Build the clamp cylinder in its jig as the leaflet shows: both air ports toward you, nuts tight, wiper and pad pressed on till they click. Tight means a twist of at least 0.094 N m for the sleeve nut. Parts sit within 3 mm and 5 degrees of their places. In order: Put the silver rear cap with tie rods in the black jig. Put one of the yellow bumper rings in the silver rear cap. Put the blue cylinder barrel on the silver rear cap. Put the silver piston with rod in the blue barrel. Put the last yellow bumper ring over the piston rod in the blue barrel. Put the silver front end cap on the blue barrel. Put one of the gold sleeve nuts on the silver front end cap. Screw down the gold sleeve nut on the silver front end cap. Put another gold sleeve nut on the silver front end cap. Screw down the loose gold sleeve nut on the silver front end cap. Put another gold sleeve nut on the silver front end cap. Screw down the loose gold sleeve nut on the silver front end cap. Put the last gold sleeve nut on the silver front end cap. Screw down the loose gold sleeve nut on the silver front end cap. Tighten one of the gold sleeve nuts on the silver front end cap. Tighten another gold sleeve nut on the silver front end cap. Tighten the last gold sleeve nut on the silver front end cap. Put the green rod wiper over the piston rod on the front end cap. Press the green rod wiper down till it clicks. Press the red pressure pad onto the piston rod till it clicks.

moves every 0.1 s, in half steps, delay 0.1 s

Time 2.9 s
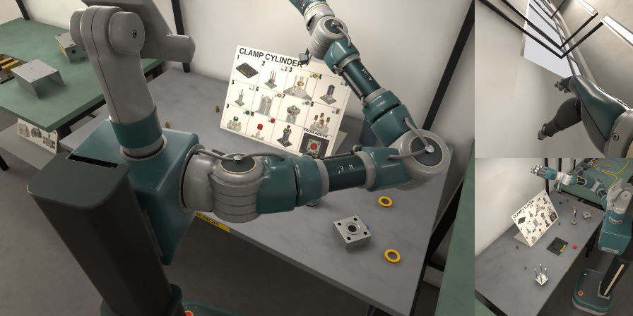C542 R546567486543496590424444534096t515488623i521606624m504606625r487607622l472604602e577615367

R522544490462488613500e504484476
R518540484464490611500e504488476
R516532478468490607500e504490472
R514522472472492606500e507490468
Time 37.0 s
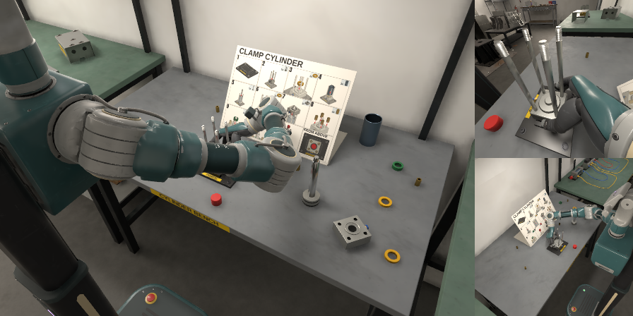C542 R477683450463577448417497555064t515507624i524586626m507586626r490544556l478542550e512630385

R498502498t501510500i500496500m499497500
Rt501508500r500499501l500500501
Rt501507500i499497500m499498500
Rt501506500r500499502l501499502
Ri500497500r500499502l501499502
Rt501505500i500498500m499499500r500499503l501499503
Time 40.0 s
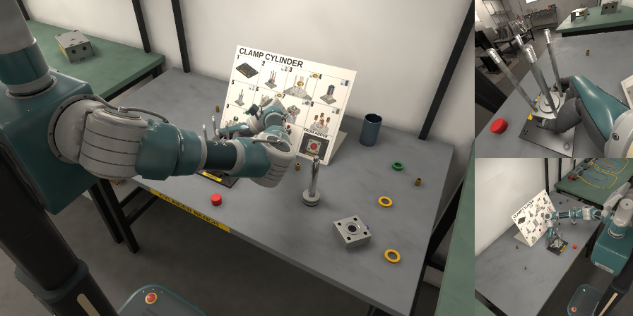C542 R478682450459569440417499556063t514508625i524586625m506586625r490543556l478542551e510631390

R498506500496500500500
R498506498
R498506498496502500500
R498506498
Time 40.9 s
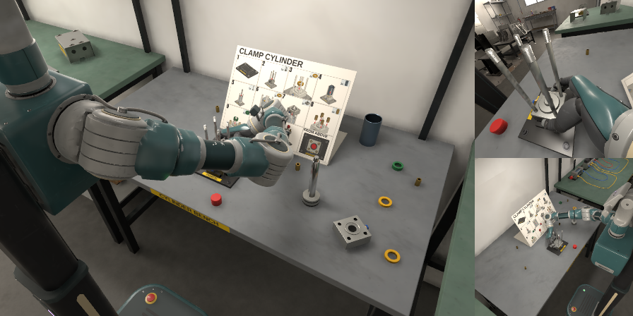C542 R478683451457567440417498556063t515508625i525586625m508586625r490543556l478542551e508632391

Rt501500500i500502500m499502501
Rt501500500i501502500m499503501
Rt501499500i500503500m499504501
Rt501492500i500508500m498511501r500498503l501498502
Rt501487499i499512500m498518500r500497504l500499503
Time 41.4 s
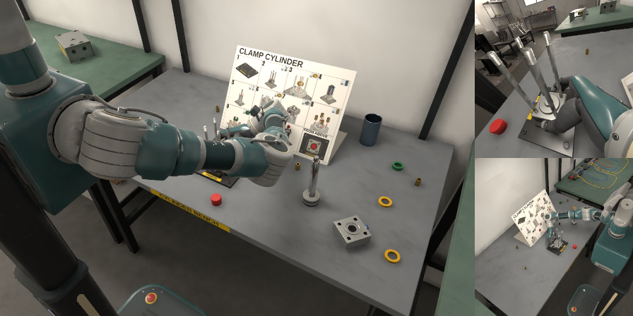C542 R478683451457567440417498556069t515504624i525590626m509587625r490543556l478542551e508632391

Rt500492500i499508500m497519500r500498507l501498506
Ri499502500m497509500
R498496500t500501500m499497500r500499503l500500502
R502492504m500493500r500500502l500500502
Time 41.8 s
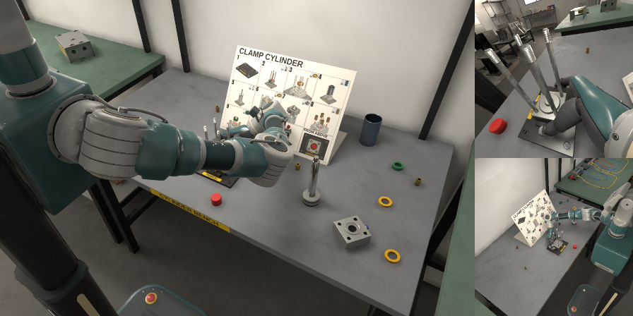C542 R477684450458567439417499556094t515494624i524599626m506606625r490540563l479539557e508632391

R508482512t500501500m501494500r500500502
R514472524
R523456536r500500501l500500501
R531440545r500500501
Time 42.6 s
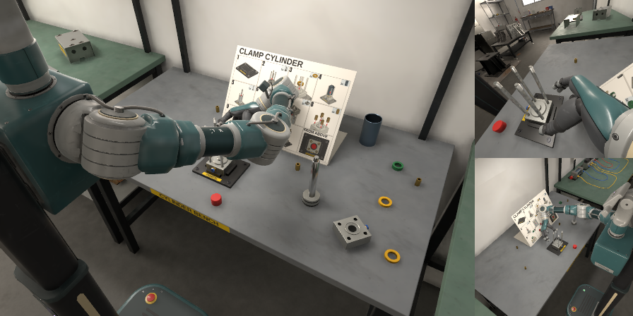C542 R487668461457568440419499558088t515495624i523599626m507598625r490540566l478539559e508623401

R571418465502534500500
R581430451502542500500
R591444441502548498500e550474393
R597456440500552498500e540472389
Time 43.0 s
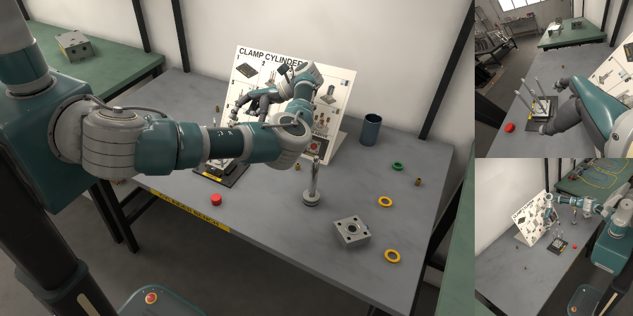C542 R503650455444569454436499577088t515495624i523599626m507598625r490540566l478539559e521615380

R601466438502554498500
R603476436502554496500
R605482434500554496500
R605486434500554496500
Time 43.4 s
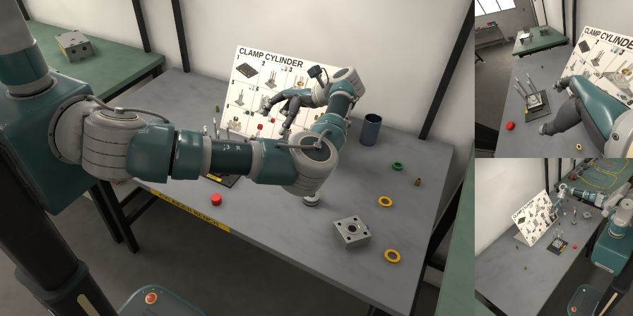C542 R524644443433571479469499595088t515495624i523599626m507598625r490540566l478539559e526610358

R603494434500556496500e499474410
R603500434500556496500e495474418
R603506434500556496500e493476428
R601510434500554496500
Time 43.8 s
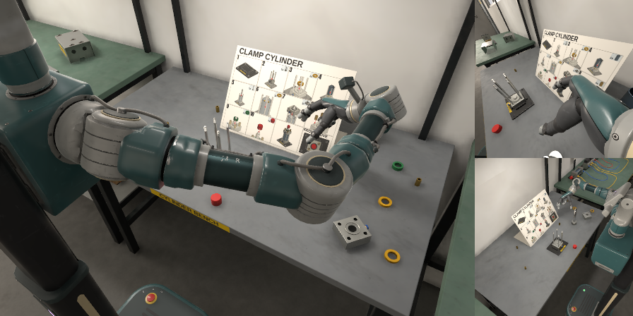C542 R545643431431572505507499600088t515495624i523599626m507598625r490540566l478539559e525605341

R599518434500554496500
R599522436498554496500
R597530436498554496500
R593536438498552496500
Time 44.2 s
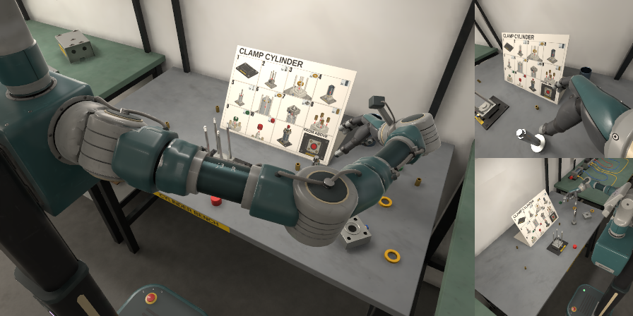C542 R567647419439574530544499590088t515495624i523599626m507598625r490540566l478539559e523602331

R589548441498550496500
R585558445498548496500
R577570451498544496500
R565580457498538496500
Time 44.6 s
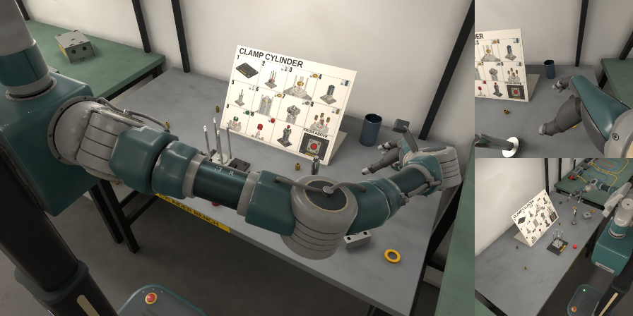C542 R584655410452575546569499573088t515495624i523599626m507598625r490540566l478539559e522603329

R551586467498530498500
R534584477498522498500
R520570486498514498500
R508550492498508498500
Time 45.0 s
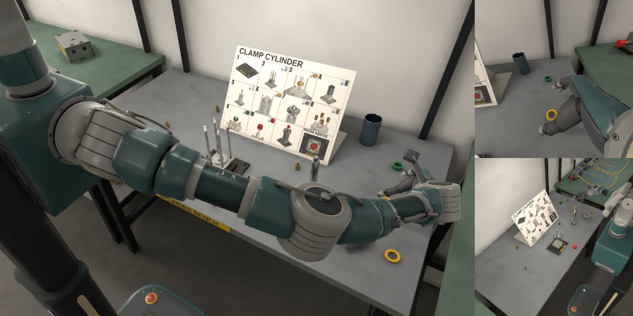C542 R597674403465576555584499555088t515495624i523599626m507598625r490540566l478539559e521613335

R500528496500504500500
R496510500
R496500500
hold
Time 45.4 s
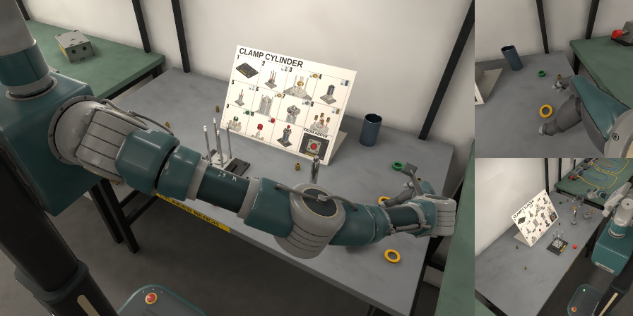C542 R599679402467576556585499552088t515495624i523599626m507598625r490540566l478539559e521616337

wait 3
R494496502
hold
R494496500
hold
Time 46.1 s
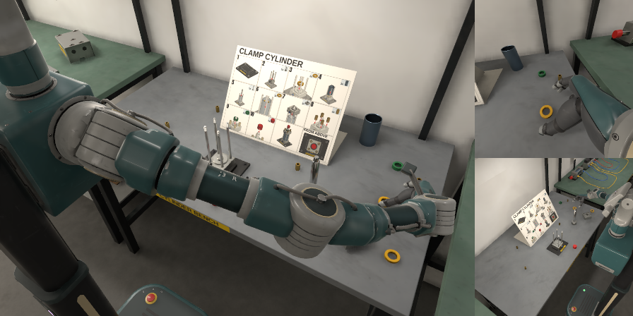C542 R599679402467576556585499552088t515495624i523599626m507598625r490540566l478539559e521616337

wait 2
Rm500499500
Rt500498500i498502500m499486498
Rt500495500i495505499m498459483
Rt500494499i493506498m499453464
Rt500495499m501465455
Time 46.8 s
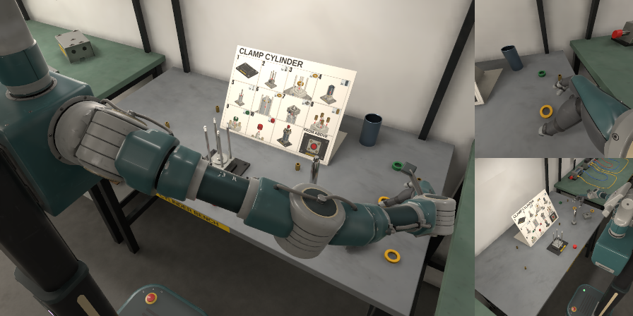C542 R599679402467576556585499552082t515492624i521602625m505578621r490540566l478539559e521616337

Ri497502499
hold
Rm500500496
Rm500500498
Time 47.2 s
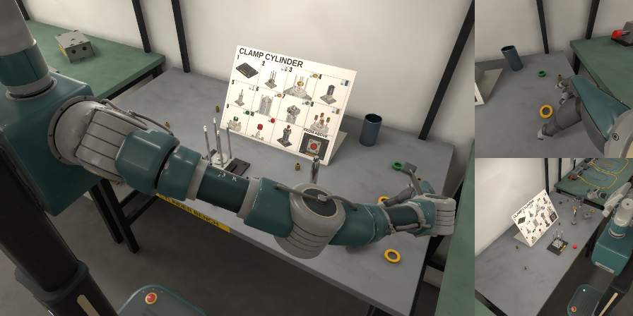C542 R599679402467576556585499552071t515488623i516606624m506543576r490540566l478539559e521616337

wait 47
Rt500503501i499498501
R494502502t500511502i499488502
R490510504t501516501i500483501
R488520510t500513500i500486500
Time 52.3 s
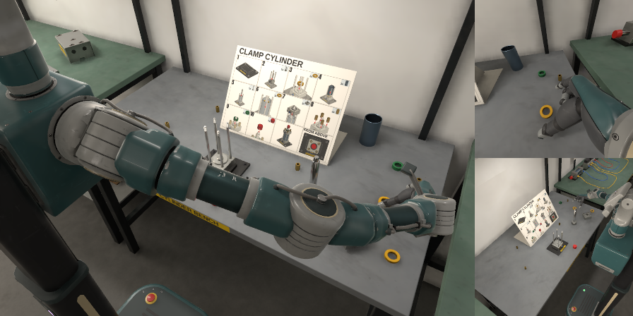C542 R598680402467576556585499552060t515495625i515597626m506543574r490540566l478539559e521617337

R486528514t500509500i500490500
R486530514t500510500i500494500
R486528512t500507500i500494500
R488518508500502500500i500495500
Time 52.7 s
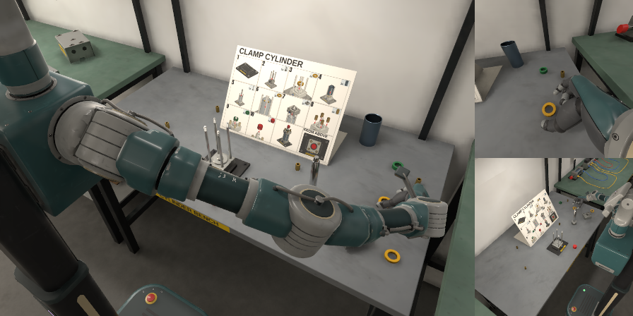C542 R597685405467576556585499552041t515508625i515584625m506543574r490540566l478539559e521619339

R492510504t500503500i500496500
Rt500503500
Rt500499500
Rt500505500i500493500m500500499r500500499
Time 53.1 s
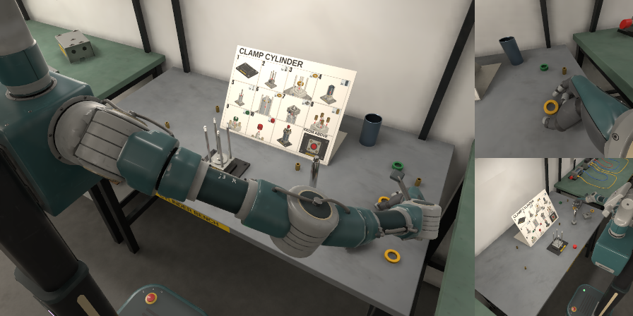C542 R596688406467576556586499552033t515513625i515579625m506543574r490540566l478539559e520621340

Rt500501500i500499500m500501500r499500500
Rt500505500i500497500m500500499r500500499
Ri500496500m500500501r500500501
Rt500505500
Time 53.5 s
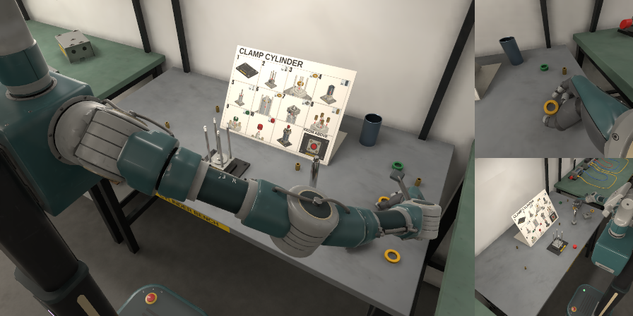C542 R596688406467576556586499552028t515517625i515575625m506544574r490540566l478539559e520621340

Rt500505500i500495500
Rt500505500i500495500
Rt500505500i500495500
Rt500505500i500495500
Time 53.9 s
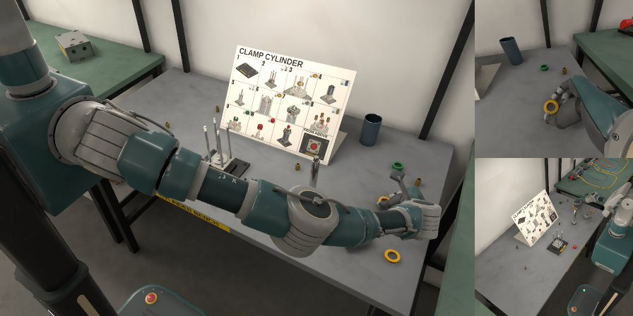C542 R596688406467576556586499552019t515522625i515569625m506543575r490540566l478539559e520621340

Rt500505500i500495500
Rt500501500i500497500
Rt500505499i500495499m500500499r500500499
Rt500507498i500493498m500500497r500500497l501500497
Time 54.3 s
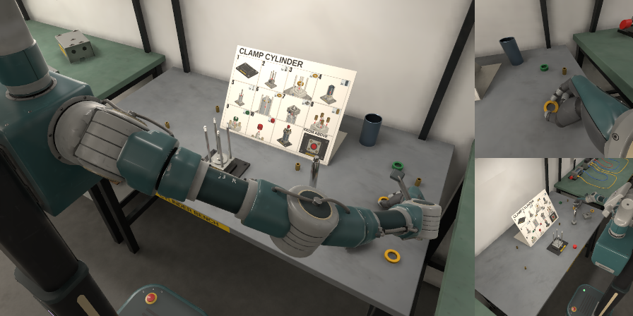C542 R596688406467576556586499552013t515526625i515565626m506543574r490540566l478539559e520621340

R494496500t500509498i501492498
R494490500t500508498i501493498m500500497r500500497
R496476500t500506499i501494499m500500497r500500497l501500498
R496456498m500500497r500500497l501500498
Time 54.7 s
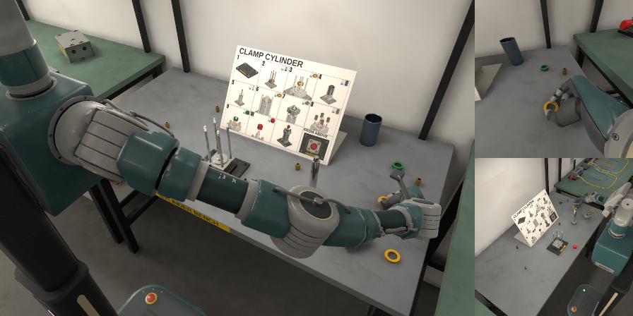C542 R596687406467576556586499552009t515529624i516562625m506543571r490540563l479539556e520621340

R496450498m500500497r500500497l500500498
R494454498m500500497r500500497l500500498
R494470500
R496484500m500500497r500501498l500501498
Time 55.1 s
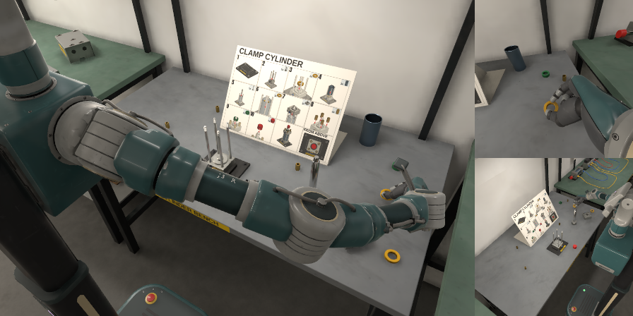C542 R596678406467576556586499552009t515529624i516562625m506544567r490540559l479539553e521615334

hold
hold
Rm500501499r500501499l500501499
R496494498
R492484500
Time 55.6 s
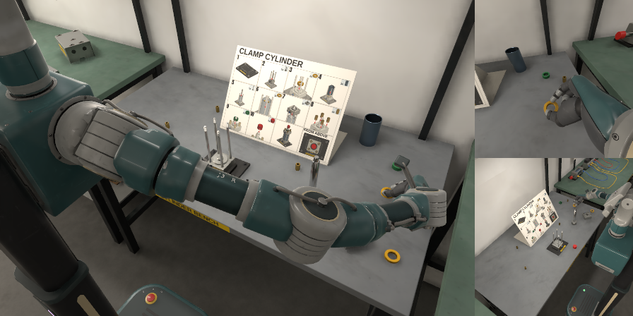C542 R596677406467576556586499552009t515529624i516562625m506544564r490541557l478541551e521614333

R488468502500498500500r499502499
R478446508500492500500
R466428511502488500500
R446414519502482500500
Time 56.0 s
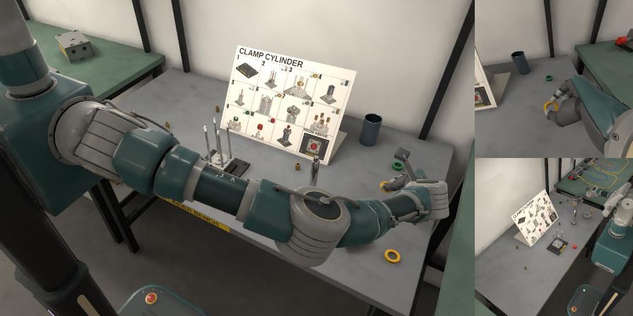C542 R592668407464576555583499556009t515529624i516562625m506545564r490543556l478541551e521608328

R430412527502476500500t501508498i501493498m500500499
R415416535502470502500t501510497i501491497
R403430540502466502500t501511497i502489496
R395440544502464502500t501513496i502487495
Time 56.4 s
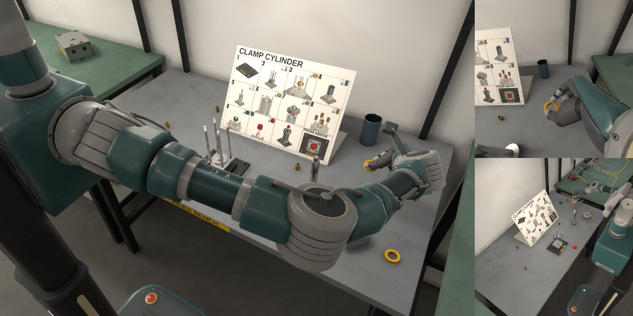C542 R576652413454575547571499570009t515529624i516562625m506545563r490543556l478541551e520598321

R391450546502462502500t501515496i502486495
R389456546502460504500t501516495i502485495r500500499
R387464548502460504500
R385470548502460504500
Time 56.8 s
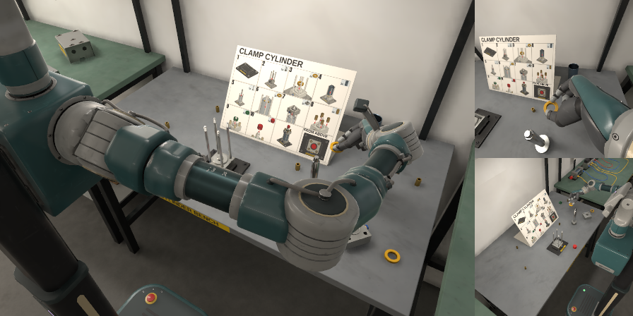C542 R557644421444574536553499585009t515529624i516562625m506545563r490543556l478541551e520596320

R383472550502460502500
R381476550502458502500
R381480550500458504500e511526536
R381484550500458504500e513532546
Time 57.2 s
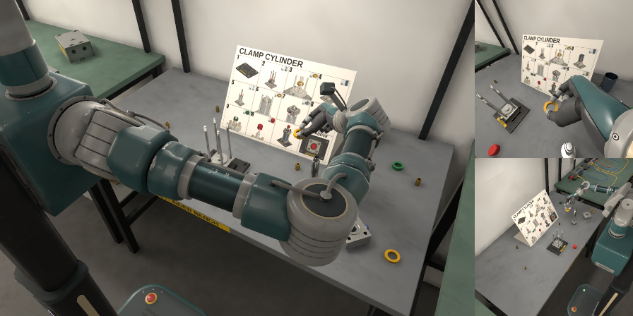C542 R533639430435573519527499596009t515530624i516562625m506545563r490543556l478541551e521599324

R381486550500460502500
R379492550500460502500
R379492550500460504500t501513496i501488495l500501500
R379496550500458504500t501507498i500493498m500501499
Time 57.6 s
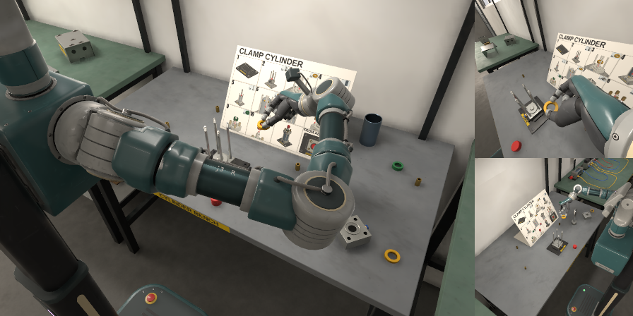C542 R509637439431572500499500600009t515530624i516562625m506545563r490543556l478541551e523606334

R381500548500458504500t501506498i500494498
R391506544500464502500m500500501
R405508538500470502500l501499500e497526574
R432508527500478500500r500500501e495518554
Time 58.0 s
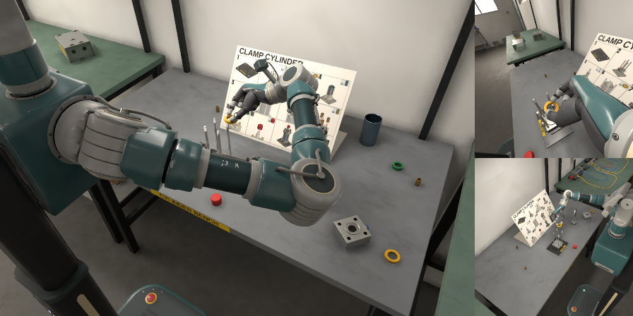C542 R487638448432571481473500596009t515529624i515563625m506545563r490543556l478542551e524616352

R456508515500486500500e495512536
R478506506
hold
R498498500502500500500
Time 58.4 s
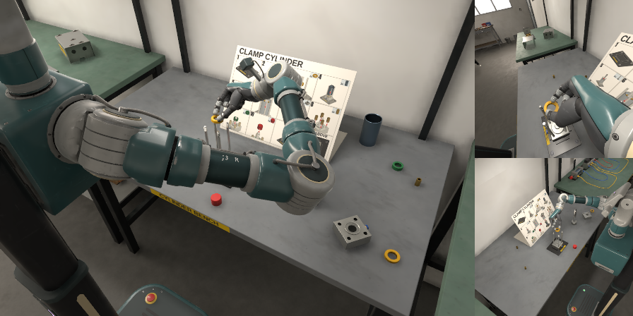C542 R479639450434570475464500593009t515529624i515563625m506545564r490543557l478541551e523619360

R498498500
hold
R496502500
R498506500
R498516498
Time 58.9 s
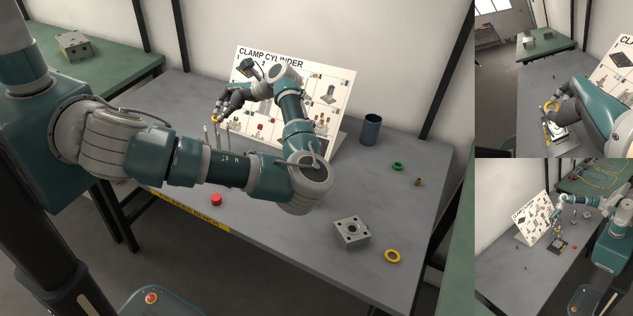C542 R479640451434571475464499593009t515529624i515563625m506545564r490543557l478541551e523619360

R498530498
R498546498
R498562500
R498572500
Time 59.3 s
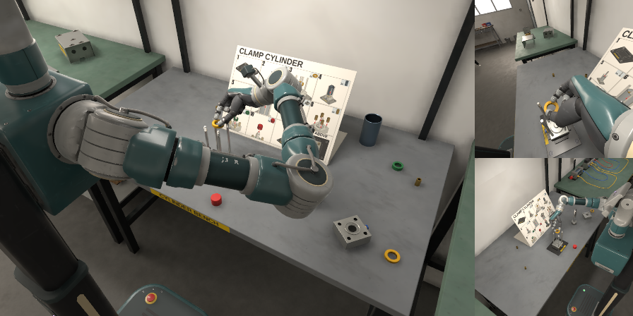C542 R480645450434571475464499593009t515529624i515563625m506545564r490543557l478541551e522621359

R496578500
R496576500
R496576500500500500500
R498568498498500504500e488524508
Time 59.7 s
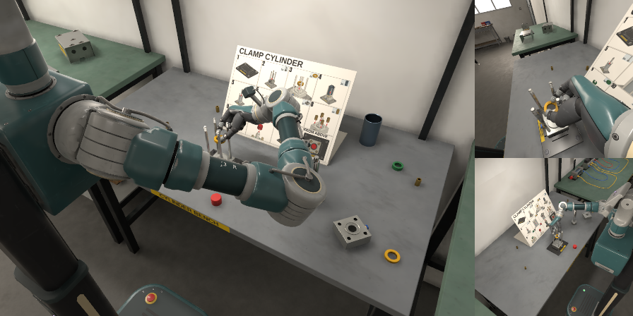C542 R479660451433570475464499593009t515529624i515563625m506545564r490543557l478541551e519627359

R496558498496500508500e488522510
R496542498496500510500
R494526498498500510500
R496512498498500506500
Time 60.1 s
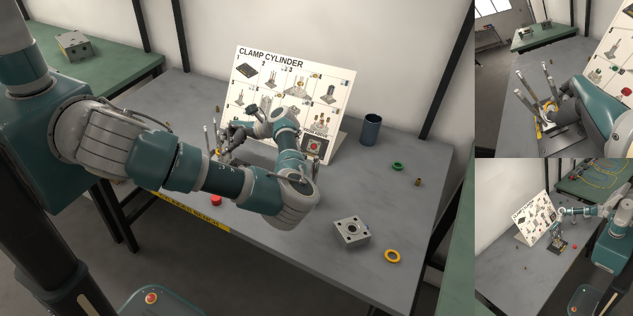C542 R479673451429566473464499593009t515529624i515562625m506545564r490543557l478541551e516632361

R496502500
hold
hold
hold
R498502500500500504500
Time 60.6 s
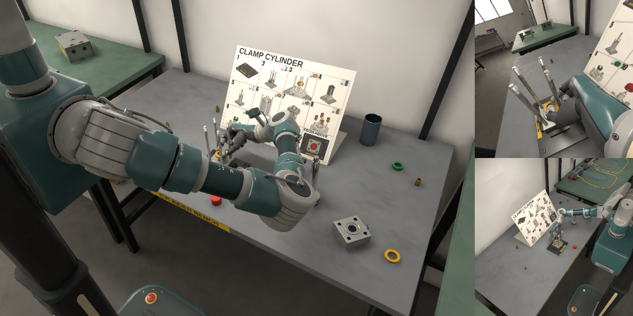C542 R479674450428564473464499593009t515529624i515562625m506545564r490543557l478541551e516633361

R498504500498500508500
R498510500496500508500
R496512500
R496512498498500502500
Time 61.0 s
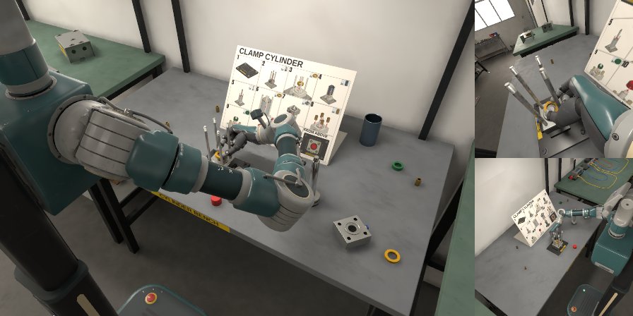C542 R479675451425560472464499593009t515529624i515562625m506545564r490543557l478541551e515634362

R496506498
hold
hold
Rt500506499i501495499l500500501
Rt500503499i500498499m500500502r500499502
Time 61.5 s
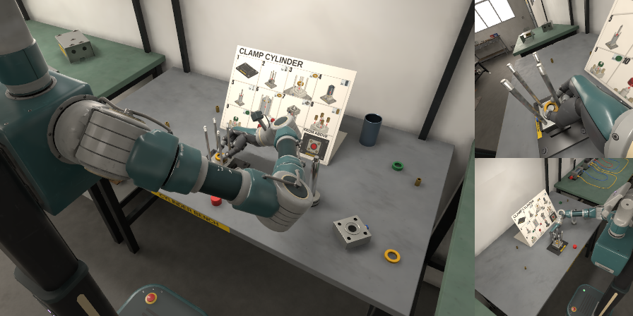C542 R479676450425560472464499593009t515529624i515562625m506545564r490543557l478541551e514635363

Rt500498500i500504500m500498504r500497504l501499505
Rt500495500i500507500m500500506r500499504l501497505
R498500500t500494501i500508501m500500505r500499503l501498506
Ri499508501r500500502
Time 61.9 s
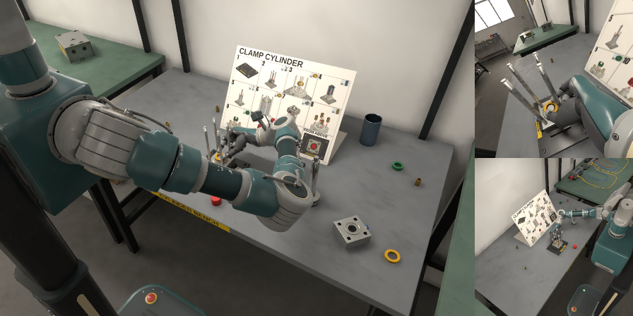C542 R479676450425560472464499593013t515526624i516564624m506544568r490541561l479539556e515635363

Ri499508501m500500503r500500502l500500503
R496496502i499509501m500500504r500500502
R498492502i499509501m499500505r500500502
R500478504i499509501m499500505r500500502
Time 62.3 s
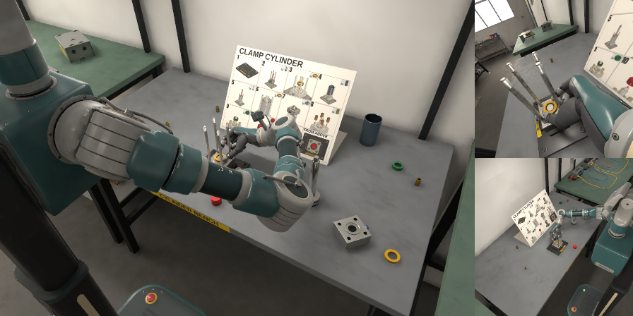C542 R480676450425560472464500593018t515523625i515568625m506544573r490540564l479539560e515635363

R500458504m500500502r500500502
R500430504i499508501m501500500
R500410504m500500499
R500398504i499508501e522460496
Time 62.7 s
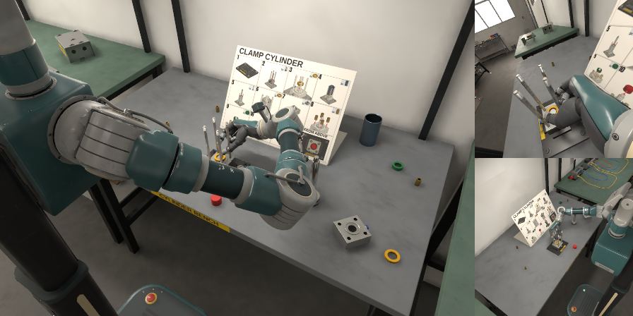C542 R480665450425560471464500593019t515523625i515570625m506544575r490540566l479539560e517631362

R500396504i499508501e522460496
R500398502e520462498
R498406500i500502500e516466500
R496426500
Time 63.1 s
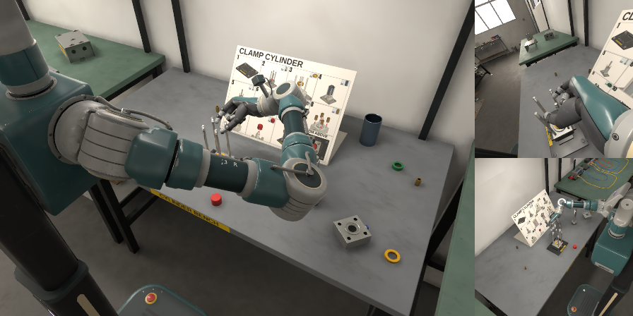C542 R481647451425560472464499593022t515523625i514576626m506544575r490540566l479539560e520625362

R496450500i500498500
R498476500i500495500
hold
hold
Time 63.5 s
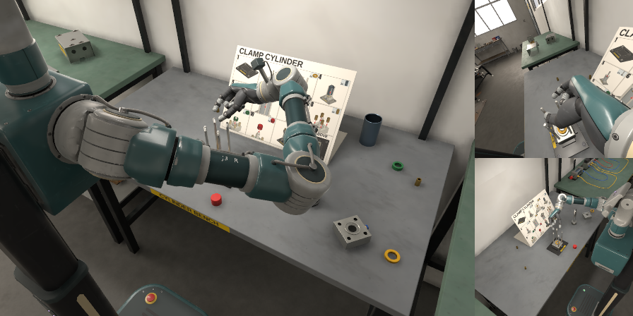C542 R480638451425560472464499593020t515523625i515573626m506543575r490540566l479539560e522621362

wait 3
R498500498
hold
R498500498
hold
hold
B501497500
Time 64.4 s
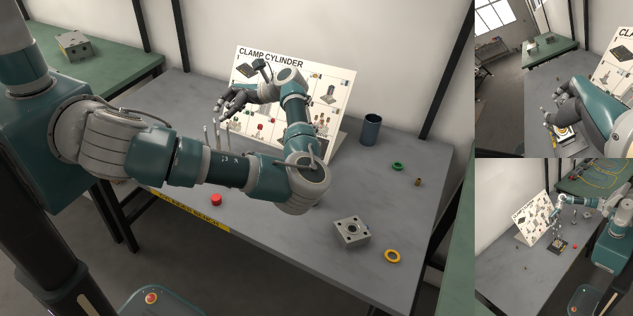C542 R481639451425560472464499593020t515523625i515572626m506543575r490540566l479539560e522621362

B503491500
B506482500
B509472500
B513463500
